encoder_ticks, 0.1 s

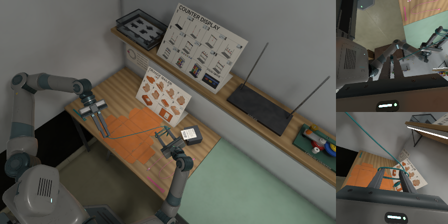R joints 40 18 -12 105 77 -74 132, 687 -48 1178, 36 89 -26, 91 -28 32, 53. L joints 103 58 -79 123 143 -61 -42, 419 97 1312, -21 -79 -57, 97 -26 0, 11. Torso joints 790. Base. Camera 137 -395 2308, 49 29 -82, 64 -76 11
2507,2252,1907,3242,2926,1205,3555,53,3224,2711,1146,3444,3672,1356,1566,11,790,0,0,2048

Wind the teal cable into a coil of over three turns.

2534,2214,1944,3251,2932,1252,3600,54,3175,2726,1099,3521,3610,1436,1553,0,790,0,0,2048
